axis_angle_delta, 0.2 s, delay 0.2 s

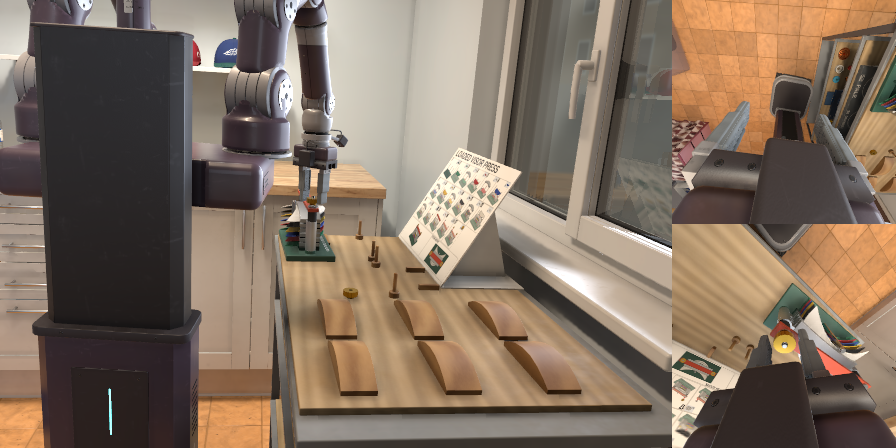R 347 -289 167, 0 0 -100, 53 85 0, 40. L 393 131 290, 0 0 -100, 0 -100 0, 94. Base. Camera -1091 -337 455, 97 -1 -24, 1 -100 6

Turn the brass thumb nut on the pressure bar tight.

right position: 0.1 0.0 0.0; rotation: -0.01 0.02 -1.00 18.6; gripper: 0.0
left position: 0.0 0.0 0.0; rotation: 0.51 -0.86 0.02 0.1
base: 0.0 0.0 0.0
